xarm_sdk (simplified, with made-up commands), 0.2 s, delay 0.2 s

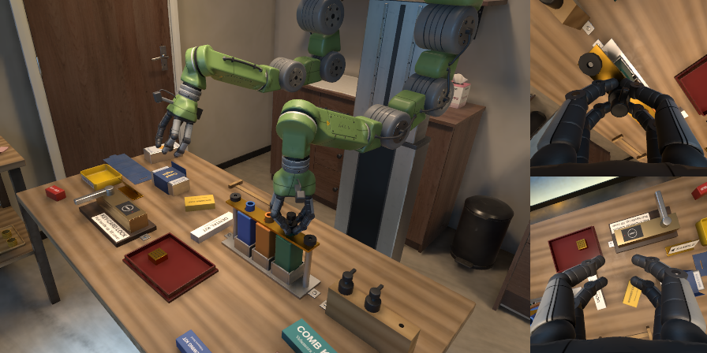R 621 -274 1061, 46 -6 -88, -24 -97 -6, 37, tips 18 -26 146, 18 26 146, -18 26 146, -18 -26 146. L 554 129 978, 0 0 -100, 75 -67 0, 2, tips 19 9 146, 18 -8 146, -18 -10 146, -18 12 146. Base. Camera 1131 599 1496, -63 -62 -47, -71 71 3
right.set_servo_cartesian([620.7, -273.6, 1060.8, -176.4, -27.7, -15.4])
right.set_gripper_position(248)
right.move_thumb(18.0, -26.4, 146.5)
right.move_index(18.4, 26.4, 146.5)
right.move_middle(-18.4, 25.8, 146.2)
right.move_ring(-18.4, -25.6, 146.0)
left.set_servo_cartesian([554.1, 129.2, 978.5, -179.9, 0.1, 48.2])
left.set_gripper_position(12)
left.move_thumb(19.0, 9.3, 145.6)
left.move_index(18.4, -8.5, 146.3)
left.move_middle(-18.4, -10.2, 145.6)
left.move_ring(-18.4, 11.7, 146.2)
base.move(0.0, 0.0, 0.0)

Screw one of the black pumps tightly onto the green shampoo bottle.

right.set_servo_cartesian([620.4, -273.9, 1060.8, -176.4, -27.7, -15.4])
right.set_gripper_position(251)
right.move_thumb(18.0, -26.5, 146.4)
right.move_index(18.4, 26.9, 146.4)
right.move_middle(-18.4, 25.9, 146.1)
left.set_servo_cartesian([553.8, 128.8, 980.0, -179.9, 0.1, 54.2])
left.set_gripper_position(214)
left.move_thumb(18.3, 23.1, 146.8)
left.move_index(18.4, -23.9, 146.9)
left.move_middle(-18.4, -23.9, 146.5)
left.move_ring(-18.4, 23.0, 146.6)
